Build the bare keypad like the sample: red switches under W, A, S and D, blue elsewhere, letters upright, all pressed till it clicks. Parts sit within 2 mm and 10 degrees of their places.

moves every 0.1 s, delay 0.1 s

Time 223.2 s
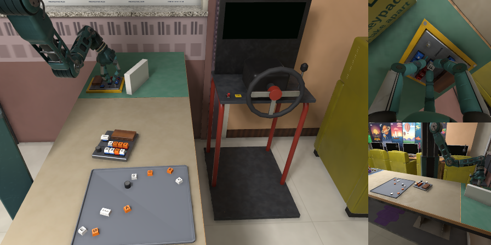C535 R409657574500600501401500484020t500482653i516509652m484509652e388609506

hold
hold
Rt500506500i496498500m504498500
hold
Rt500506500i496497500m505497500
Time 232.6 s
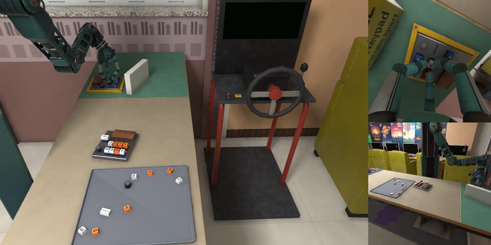C535 R410654574500600500401500510020t500485652i515509652m481511652e388606510

hold
hold
hold
R497500500t500504500i497498500m504498500
R495500500
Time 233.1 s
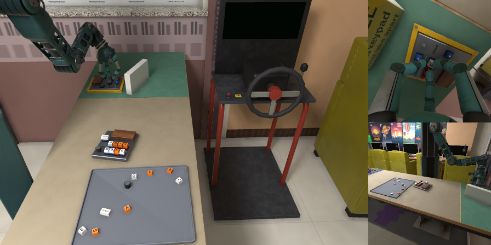C535 R410654574500600500400500510019t500482652i515509652m484509652e388606511

R495501500i497498501m504497500
Rt500504501i496498501m505497500
Rt500504501i496498500
R501501500t500504501i495497500m505497500
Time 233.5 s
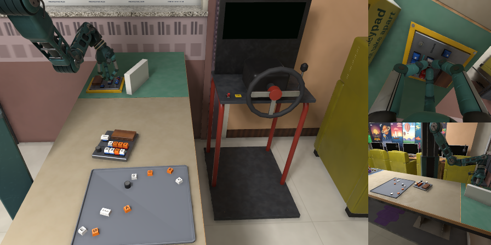C535 R408654574500600500400500510009t500487653i512507653m490506653e387606511

Rt500506500i495497500m505497500
R500502500t500506500i495497500m505497500
R500504500t500505498i495497497m505497497
R500507500t500508496i490494495m510494495
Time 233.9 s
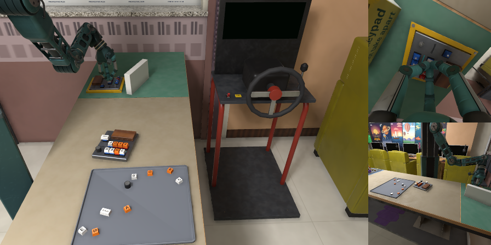C535 R408655574500600500400500510000t500492654i508504654m493504654e387606511

R500510499t500506497i493496496m507496496
R500512499
R500513499
hold
